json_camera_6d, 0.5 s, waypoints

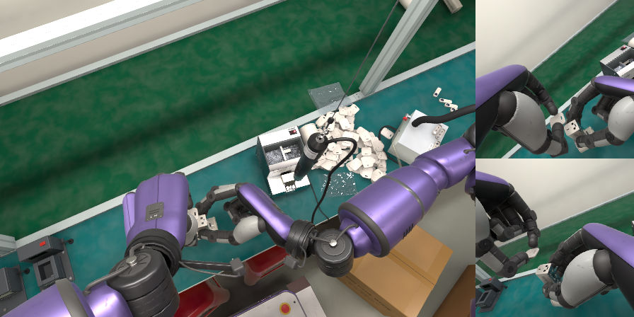R -89 171 881, -86 35 37, -22 -91 35, 23, tips 26 58 217, 41 107 219, 11 107 219, -18 72 100, -38 72 90. L -118 134 809, 8 31 95, 23 92 -32, 10, tips 28 -54 196, 31 -103 199, 11 -78 112, -17 -74 101, -38 -72 91. Camera 1056, 0 -35 -94
{"right": {"position": [-0.089, 0.171, 0.881], "rotation": [-0.465, -0.221, -0.857, -0.218, -0.910, 0.353], "gripper": 0.023, "thumb": [0.026, 0.058, 0.217], "index": [0.041, 0.107, 0.219], "middle": [0.011, 0.107, 0.219], "ring": [-0.018, 0.072, 0.100], "little": [-0.038, 0.072, 0.090]}, "left": {"position": [-0.118, 0.134, 0.809], "rotation": [0.969, -0.247, -0.005, 0.232, 0.919, -0.320], "gripper": 0.010, "thumb": [0.028, -0.054, 0.196], "index": [0.031, -0.103, 0.199], "middle": [0.011, -0.078, 0.112], "ring": [-0.017, -0.074, 0.101], "little": [-0.038, -0.072, 0.091]}}

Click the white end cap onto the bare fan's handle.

{"right": {"position": [-0.091, 0.158, 0.879], "rotation": [-0.466, -0.234, -0.853, -0.175, -0.921, 0.349], "gripper": 0.008, "thumb": [0.029, 0.088, 0.207], "index": [0.039, 0.092, 0.214], "middle": [0.010, 0.093, 0.213], "ring": [-0.017, 0.075, 0.098], "little": [-0.038, 0.072, 0.089]}, "left": {"position": [-0.108, 0.137, 0.820], "rotation": [0.970, -0.244, -0.010, 0.228, 0.920, -0.318], "gripper": 0.000, "thumb": [0.028, -0.059, 0.194], "index": [0.032, -0.098, 0.196], "middle": [0.011, -0.077, 0.113], "ring": [-0.018, -0.075, 0.100], "little": [-0.038, -0.072, 0.091]}}
